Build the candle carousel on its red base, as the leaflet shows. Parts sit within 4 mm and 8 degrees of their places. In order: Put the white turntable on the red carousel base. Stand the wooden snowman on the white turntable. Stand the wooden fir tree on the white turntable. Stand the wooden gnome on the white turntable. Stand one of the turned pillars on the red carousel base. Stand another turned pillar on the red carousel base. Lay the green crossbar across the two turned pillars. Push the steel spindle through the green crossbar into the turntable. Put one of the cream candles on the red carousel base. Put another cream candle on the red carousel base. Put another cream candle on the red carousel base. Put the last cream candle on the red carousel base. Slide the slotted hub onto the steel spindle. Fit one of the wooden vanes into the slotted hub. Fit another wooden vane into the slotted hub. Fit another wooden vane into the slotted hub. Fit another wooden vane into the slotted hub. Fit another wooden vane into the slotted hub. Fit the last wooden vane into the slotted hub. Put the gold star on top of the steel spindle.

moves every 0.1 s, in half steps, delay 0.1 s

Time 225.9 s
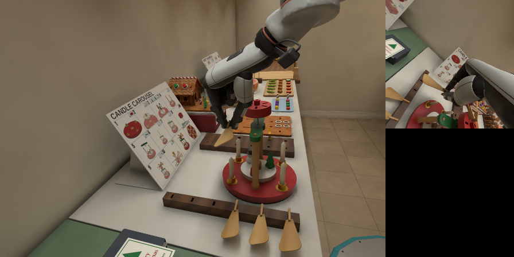C524 R515553387501597524408492538000t521554677i524575679m509563589r486560580l469559572e644457376

R565434544498502499500
R565450544498502499500
R558468540
R551480537
R539494529
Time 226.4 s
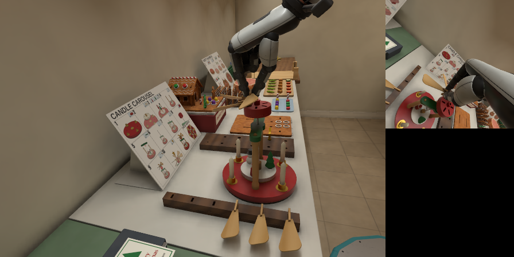C524 R530541398500598522408491539000t521554677i524575679m509564589r486561580l469559572e663453379

R529506519
R518516513
R510518507
R505514503
R502510501
